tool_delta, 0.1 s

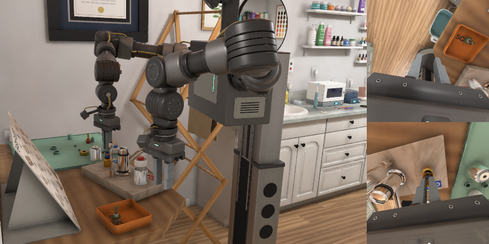R -275 438 1324, 0 100 0, -71 0 70, 7. L -40 385 884, 0 100 0, -71 0 71, 28. Base. Camera 550, 1 24 97, 100 -3 0

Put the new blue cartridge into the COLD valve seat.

R500500505500500500493 L500500500500500500500 B500500500
